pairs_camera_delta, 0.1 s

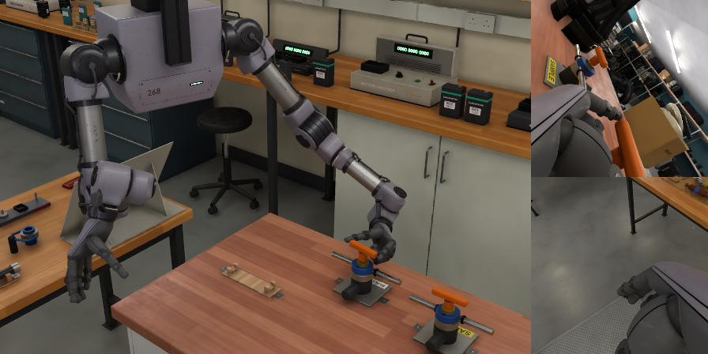R -344 223 1404, 41 89 -18, -88 44 16, 96, tips 15 -12 123, 26 105 124, 5 106 125, -16 106 122, -40 102 103. L 264 195 1801, -76 27 -59, -65 -42 64, 71, tips 15 12 123, 26 -103 125, 5 -43 70, -12 -41 61, -27 -39 55. Base. Camera 2024, -2 -90 -44

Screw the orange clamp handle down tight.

R: position x=+0 y=+0 z=+0 | L: position x=+1 y=-9 z=-3 rotation rx=+0.3 ry=+0.3 rz=-0.6 grip=-1 thumb thumb_x=+0 thumb_y=+1 thumb_z=+0 index index_x=+0 index_y=-2 index_z=-1 middle middle_x=+0 middle_y=+0 middle_z=+4 ring ring_x=+0 ring_y=+1 ring_z=+4 little little_x=+0 little_y=+1 little_z=+3 | base forward=+0 left=+0 turn_left=+0.0
